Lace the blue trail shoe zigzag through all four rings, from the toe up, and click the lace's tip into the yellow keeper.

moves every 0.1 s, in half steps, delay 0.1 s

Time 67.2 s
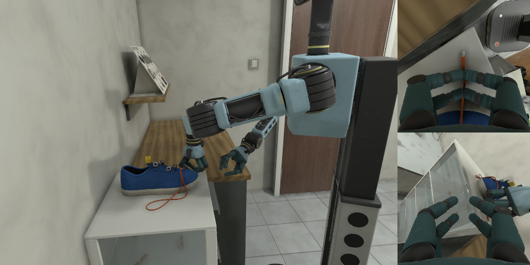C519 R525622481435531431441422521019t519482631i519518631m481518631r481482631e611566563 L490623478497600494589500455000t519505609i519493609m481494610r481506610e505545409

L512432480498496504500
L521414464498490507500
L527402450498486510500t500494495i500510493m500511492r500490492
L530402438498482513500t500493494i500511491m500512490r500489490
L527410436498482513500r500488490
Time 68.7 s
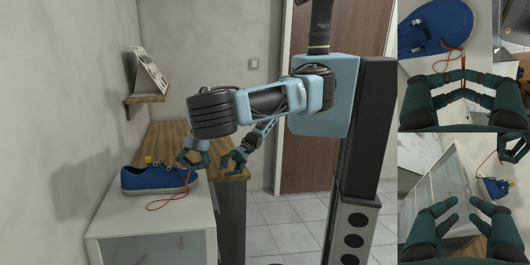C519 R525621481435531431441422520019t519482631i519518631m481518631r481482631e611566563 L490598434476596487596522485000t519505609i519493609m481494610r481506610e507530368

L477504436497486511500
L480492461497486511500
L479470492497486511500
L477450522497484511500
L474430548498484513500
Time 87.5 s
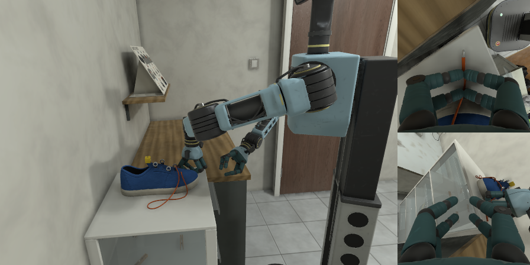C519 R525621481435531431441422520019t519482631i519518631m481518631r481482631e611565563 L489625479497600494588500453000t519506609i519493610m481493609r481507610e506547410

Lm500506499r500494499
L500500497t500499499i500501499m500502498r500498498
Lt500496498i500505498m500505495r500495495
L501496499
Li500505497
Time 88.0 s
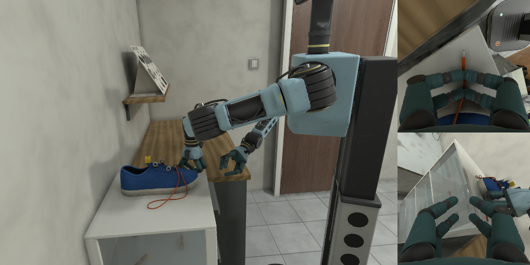C519 R525622481435531431441422520019t519482631i519518631m481518631r481482631e611565563 L489624479497600494588500453000t519506609i519493609m481494610r481506610e506546410

L501496499t500496497m500506495r500494495
Li500506496
Li500507495r500493494
Lt500495497m500507494r500492494
L503498497i500508495m500508494
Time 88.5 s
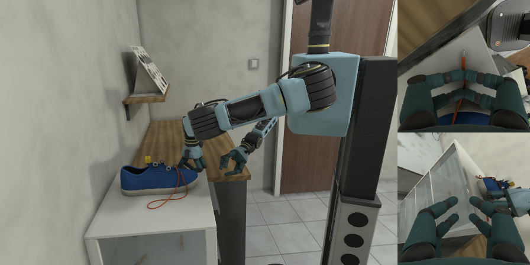C519 R525622481435531431441422520019t519482631i519518631m481518631r481482631e611565563 L489624479497600494588500453000t519505609i519493609m481495610r481506610e505546410

Lt500494496i500508494r500491493
Li500509493m500509493
Lt500494495i500510492r500490492
L501492499m500510492
L501480501t500493494i500511491r500489491
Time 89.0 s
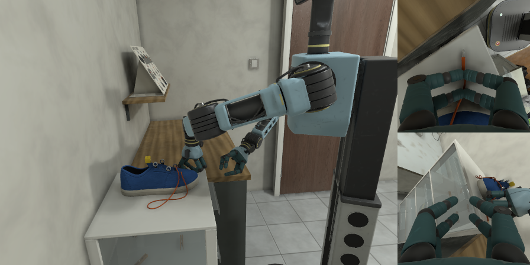C519 R525622481435531431441422520019t519482631i519518631m481518631r481482631e611565563 L489624479497600494588500453000t519505609i519493609m481495609r481505609e505546410

L503462509503496500500m500511491
L502448520507490496500
L505432537514480495500
L507420554521468491500
L511406570529456486500
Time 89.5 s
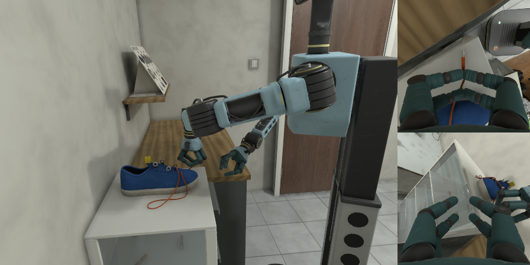C519 R525622481435531431441422520019t519482631i519518631m481518631r481482631e611565563 L489615483499600499592500460000t519505609i519493609m481495609r481505609e505543410

L514392584536448482500
L515380594540440478500
L516374601543438478500
L516370604544436477500
L518370602544436477500
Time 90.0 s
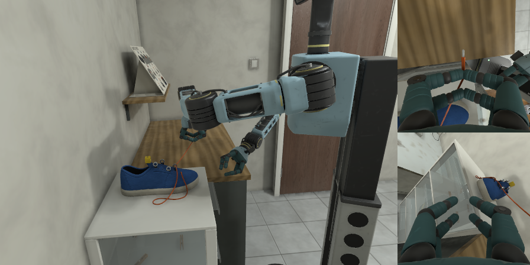C519 R525622481435531431441422521019t519482631i519518631m481518631r481482631e611565563 L492591503507596526600493498000t519505609i519493609m481495609r481505609e504539413

L519370604546434478500
L518370602546434478500
L519372604546434478500
L519372604546434478500
L520372602546436478500e516474551
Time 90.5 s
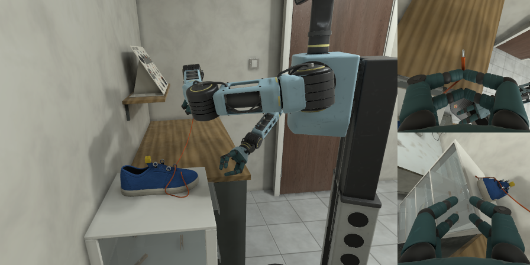C519 R525622481435531431441422521019t519482631i519518631m481518631r481482631e611565562 L495564526501582557588472539000t519505609i519493609m481495609r481505609e505533418

L520372602546436478500e523472561
L522378598544438480500
L519386592541442482500
L518400582536448485500
L515412571531454487500
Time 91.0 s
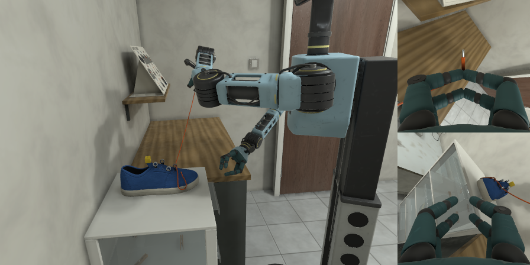C519 R525621481435531431441422521019t519482631i519518631m481518631r481482631e611566563 L498538547482563576559445560000t519505609i519493609m481495609r481505609e509526431

L513424560529460489500
L510436548524466491500
L505454531519472493500
L500474511514474492500
L493496484512472489500
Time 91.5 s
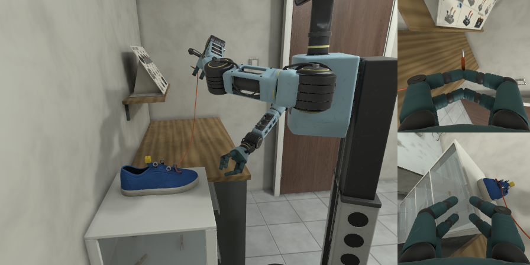C519 R525622481435531431441422521019t519482631i519518631m481518631r481482631e611566563 L500524559467552579537431562000t519505609i519493609m481495609r481505609e518519442

L484518454507468485500
L475538427508462479500
L468554403506454472500
L463568386506446466500
L457576372508438462500
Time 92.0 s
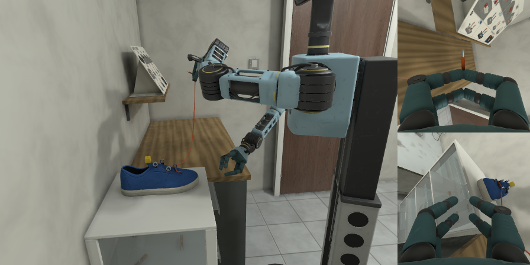C519 R525622481435531431441422520019t519482631i519518631m481518631r481482631e611566563 L495530547454553572510423563000t519505609i519493609m481495609r481505609e513523436

L453580365508432459500
L452582360508430456500
L451582359508430456500
L449584357508430456500
L448582356507430458500
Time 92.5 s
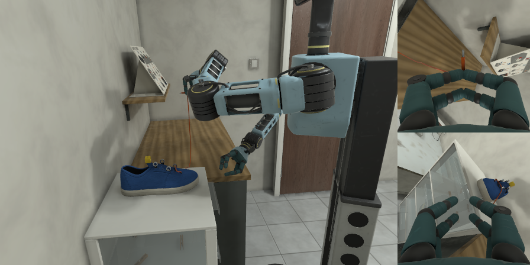C519 R525621481435531431441422520019t519482631i519518631m481518631r481482631e611566563 L485547519442564551459424549000t519505609i519493609m481495609r481505609e505534421

L449582355507430458500
L451576356505434459500
L455570360505438462500
L459560370505444465500
L463554383503450469500e508536434
